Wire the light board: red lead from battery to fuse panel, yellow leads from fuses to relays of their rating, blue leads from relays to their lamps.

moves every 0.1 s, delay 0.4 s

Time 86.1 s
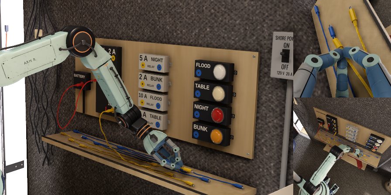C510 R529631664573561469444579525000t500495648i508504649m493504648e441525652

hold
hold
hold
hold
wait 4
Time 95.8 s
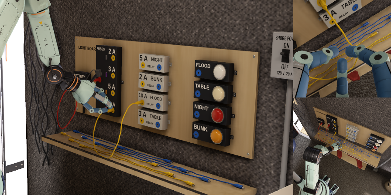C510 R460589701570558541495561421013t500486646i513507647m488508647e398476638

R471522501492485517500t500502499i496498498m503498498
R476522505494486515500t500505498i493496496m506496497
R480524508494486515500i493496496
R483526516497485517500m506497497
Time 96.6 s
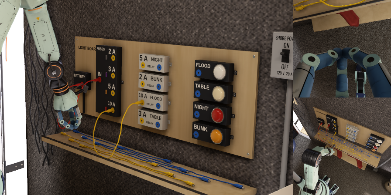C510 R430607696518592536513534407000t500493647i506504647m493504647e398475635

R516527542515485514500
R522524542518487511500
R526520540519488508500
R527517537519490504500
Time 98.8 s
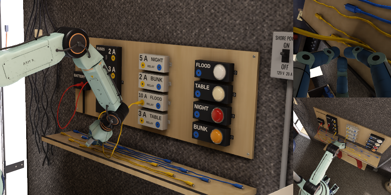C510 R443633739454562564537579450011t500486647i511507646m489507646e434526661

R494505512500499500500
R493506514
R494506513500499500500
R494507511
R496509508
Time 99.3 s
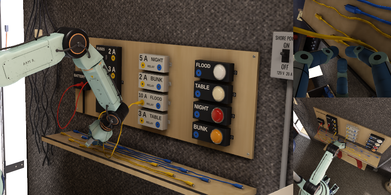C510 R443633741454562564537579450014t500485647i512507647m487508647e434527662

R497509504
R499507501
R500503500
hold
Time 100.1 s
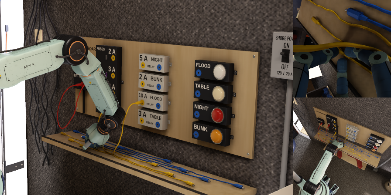C510 R439639747453562563537579451013t500485647i512506646m487508647e433533666

R500506500t500505500m504497500
Rt500505500i496499500m505497500
Rt500505500i496500501m505499500
Rt500505500i496501501m505499500
Rt500506499i495500500m506498499
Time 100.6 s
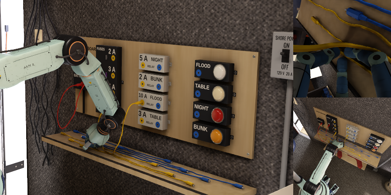C510 R439639747453562563537579451008t500488647i511505646m489506647e433534666

Rt500507499i493500500m507498499
R498501501t500508498i493499499m508497498
R498496501t500508498i492499499
R499489500t500508496i492498496m508496495
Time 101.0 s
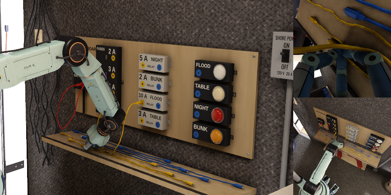C510 R439640747453562563538579451001t500492648i509502647m492503648e433534666

R503479497t500511494i487494493m513493492
R505475493t500511494m514492492
R504484494
hold
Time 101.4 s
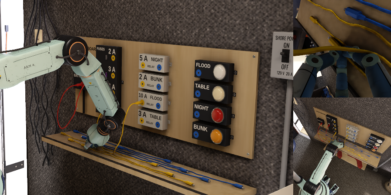C510 R439639747453562563537578451000t500494649i508503649m493504650e433533666

hold
hold
hold
hold
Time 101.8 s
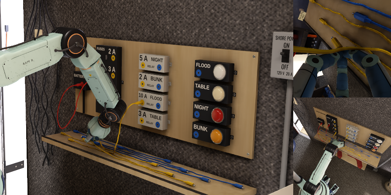C510 R440631745453562563537578451000t500495648i507503649m493504649e432527664

hold
hold
hold
hold
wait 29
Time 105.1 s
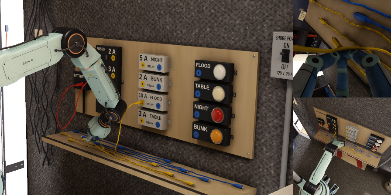C510 R441631745453562563537579451000t500495648i507503649m493504649e432527664

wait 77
R495485495t500514492i483491489m518489488
R489468489t500527482i468482473m533481472
R481459486500499500500t500539468i456476450m544474448
R474458487499499500500t500543460i453474438m547472436
R472458490493506498500
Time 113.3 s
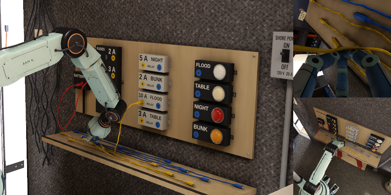C510 R440630745453562563537578450000t500495648i507503649m494504649e432527664

R471458492487513495500
R473461493486518493500t500541461
R478464494489521491500
R483466495492523490500
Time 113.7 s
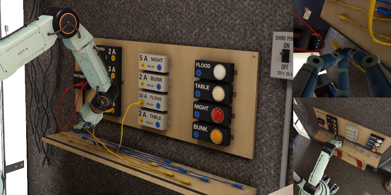C510 R432613739454563562537577449000t500497647i506504648m496505648e426510659

R488467496495523490500
R494469498499524491500
R500472499502524492500
R505480499503518494500
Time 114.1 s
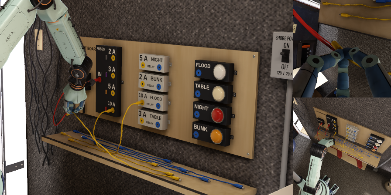C510 R422597736480578560527563427000t500497647i506504648m496505648e408487650

R507490498501512496500
R508495498501510497500
R510495501503513496500
R517496503505518495500
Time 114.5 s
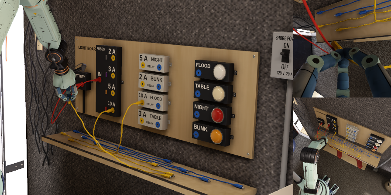C510 R421585735511578561508561421000t500497647i506504648m496505648e394475640

R523499505508522494500
R526502507509524493500
R527503511510524493500
R528504515511522493500
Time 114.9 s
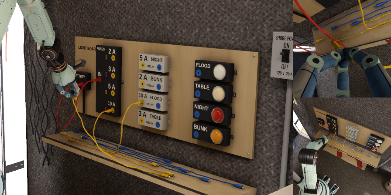C510 R426582735527575560496563423000t500497647i506504648m496505648e392474638

R527504517512520493500
R523503517511515494500
R517502514508510496500
R508501507504505498500
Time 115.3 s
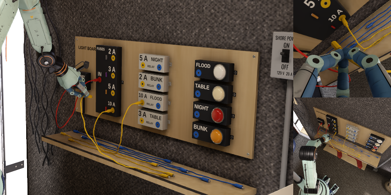C510 R438582738553564556478574437000t500497647i506504648m496505648e392477645

hold
hold
hold
hold
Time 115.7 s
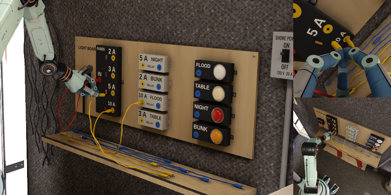C510 R447583745567552552472584452000t500497647i506504648m496505648e394485656

hold
hold
hold
hold
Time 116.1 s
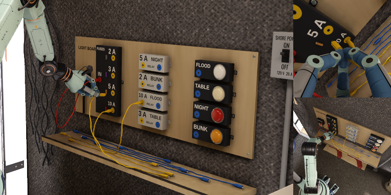C510 R447583745568552552472584453000t500497647i506504648m496505648e394485657

R503500502502504498500
R506501505503508497500
R507501507503510496500
R507500507503509496500
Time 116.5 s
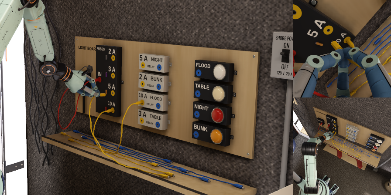C510 R447583745568552552472584453000t500497647i506504648m496505648e394485657

R506500506502506498500
R506500505501502499500
R504500504
R503501503
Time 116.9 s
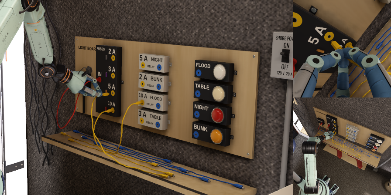C510 R450583747576546546471587460000t500497647i506504648m496505648e393488661

R502500502
R502499501
R502499502
R503500502
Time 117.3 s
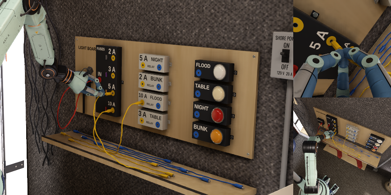C510 R452583749578545544471588462000t500497647i506504648m496505648e394491664

hold
hold
hold
R504500504
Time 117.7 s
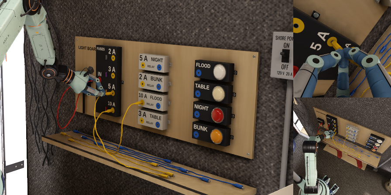C510 R452583750578545544471588462000t500497647i506504648m496505648e394491664

R507500507
R509499508
R510499508t500540462
R510500509
R509500508
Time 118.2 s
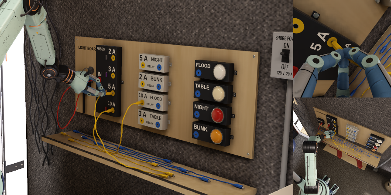C510 R453583750578545544471588462000t500497647i506504648m496505648e394492664

hold
Rt500539463
R506500503
R502501499
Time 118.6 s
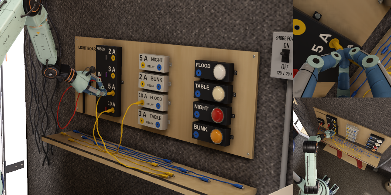C510 R454582751577545544471587461000t500498646i506505648m496506648e395492665

R500501498
R499501498
R499500498
Rt500536468i456474447m543472446
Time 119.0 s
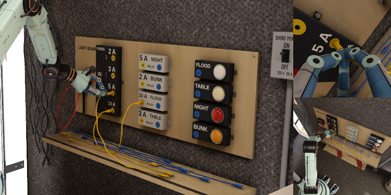C510 R454582751577546544471587461000t500498646i506505648m496507648e395492665

Rt500532474i460476457m539474456
Rt500531476i461477460m538474459
Rt500532474i460476457m539474456
Rt500523482i468481470m531479469
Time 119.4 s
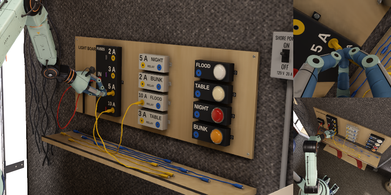C510 R454583751578545544471588462000t500498646i506504648m496506648e395492664

R499499500t500504494i488493489m510491489
R499499499t500490499i505502497m493501497
R496499497t500490500i507505499m491503499
R489496491i507506500m491504500
R483493483
R483495471i502501500m498501500
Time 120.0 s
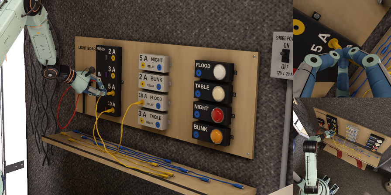C510 R454582751578545544471588462000t500494646i507503647m495505647e395492664

R485497461m501500500
R492501453i499499500
R500506448
R508510447500502501500
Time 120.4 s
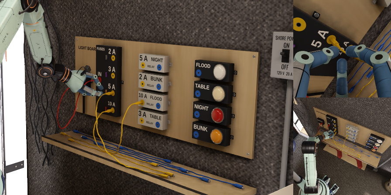C510 R449581745578545545471588462015t500486647i514508646m486508647e393489662

R514513449500504501500
R518517452500509502500
R521520455500514503500
R525522458500518504500
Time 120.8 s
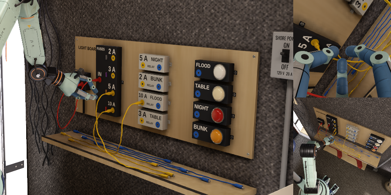C510 R447582724578545545471588462014t500485647i513508646m487508647e392481652

R528524461500521505500
R531526465500523506500
R533528468500524506500
R534529471500525506500
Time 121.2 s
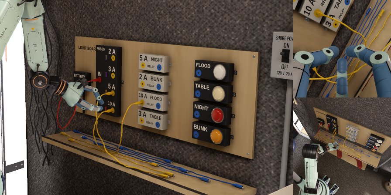C510 R455590703582547533463587468014t500485647i513507646m487508646e396481649

R535530474500524506500
R537532476501524506500
R539532479501524505500
R539533482500523505500
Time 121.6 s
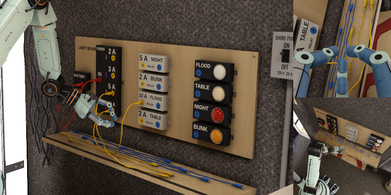C510 R469602688584554505447583483014t500485647i513507646m487508646e404487653

R539533484500521505500
R537532487501518504500
R534530490501514503500
R527525492500510503500
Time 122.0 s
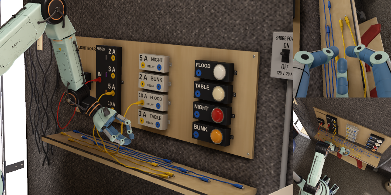C510 R486615678575561476438578505014t500485647i513507646m487508646e416499658

R520519494500506502500
R511510497
hold
hold
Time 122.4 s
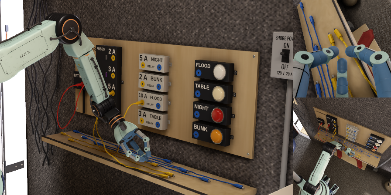C510 R501629672563566459436574522014t500485647i513507646m487508646e428515661

hold
R506502495500499500500
R513505491500498500500
R515506489500496500500
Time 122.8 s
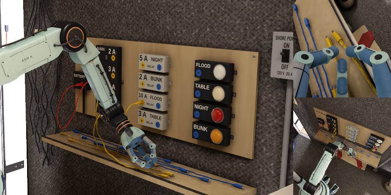C510 R505633671561567457436573524014t500485647i513507646m487508646e432521661

R514507490500496500500
R510509492
R506511495
R503510498
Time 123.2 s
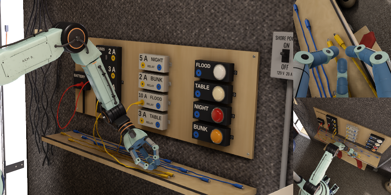C510 R509634669562567458436573523014t500485647i513507646m487508646e434522660

R502508500
R503505504
R506503506i500503501
R507502507m498502501
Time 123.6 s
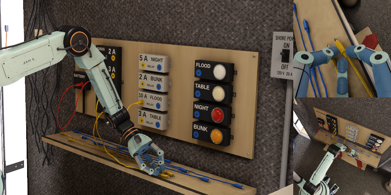C510 R512638666563567460435573521014t500485647i513507646m487508646e437525658

R506501508i500504501m497502502
R499499505i500503501m496503502
R491498502i500503501
R492499501m496504502
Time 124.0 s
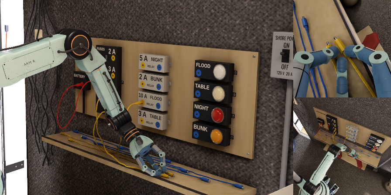C510 R514640667563567460435573521011t500485647i513506646m490506645e437528659

Ri501500500
hold
hold
hold
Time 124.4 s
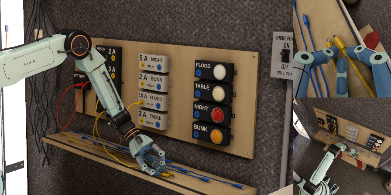C510 R513639669563567460435573521014t500485647i513508647m487507646e437528659

R497502499t500505500i496497500m504499501
R496503499m504498500
R497504499t500505500i496498500m505499500
R499505500t500505500i495498500m506499500
Rt500505500i495499500m505499500
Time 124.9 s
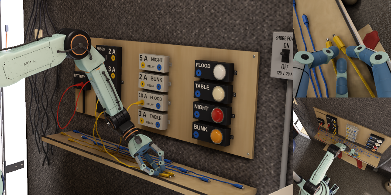C510 R513639669563567460435573521014t500485647i513508647m487507647e436527660

R500503499t500505499i495500500m505500500
Rt500507499i494499500m506500500
Rt500508499i493499500m506499500
Ri493498499m507499499
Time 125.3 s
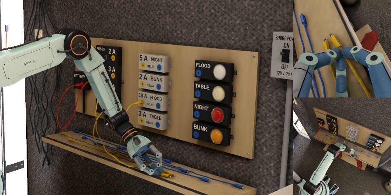C510 R511640669563567460435573521002t500491647i509503646m491503646e436528660

R501502499t500507497i493498497m506499498
R501498499t500512494i488495493m512496494
R500491499t500513493i487494492m513495493
R497480502t500512494
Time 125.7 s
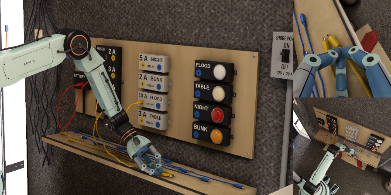C510 R511640669563567460435573521000t500492649i508502649m493501648e436528660

R493475505i487493493
R494483504
hold
hold
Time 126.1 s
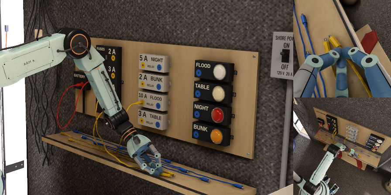C510 R511639669563567460435573521000t500494649i507503649m493503649e436526660

hold
hold
hold
hold
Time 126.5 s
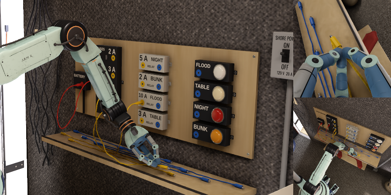C510 R509632670563567460435573521000t500494649i507504649m493503649e433520659

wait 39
R491484502498496500500t500515492i482490489m517491489
R482468505496492499500t500528482i468481473m532482473
R475459507495488499500t500540467i456475449m544476449
R473458508493485499500t500544459i454473436m547474437
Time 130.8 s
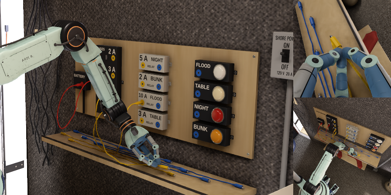C510 R509632670563567460435573521000t500494649i506504649m493503649e433521659

R473457511492483498500i454473437
R474456513491481498500t500542460i454473436
R475456514490480498500
R476456516489479498500
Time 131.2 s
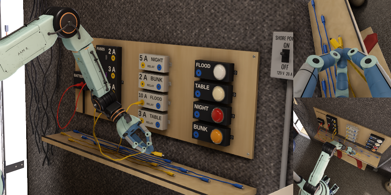C510 R501618673569564465434575507000t500496648i505503649m495503648e427510658

R479456518489478498500
R480456519489477498500
R481456520489477498500
R483456522489477498500
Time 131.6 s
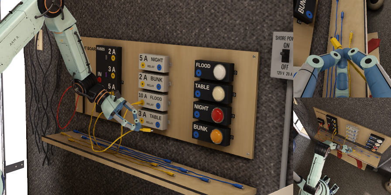C510 R490599678579557479439576478000t500496647i505504649m495504648e415493653

R486457524490478498500
R488458526491479498500
R491457529491481498500
R494459531492482498500
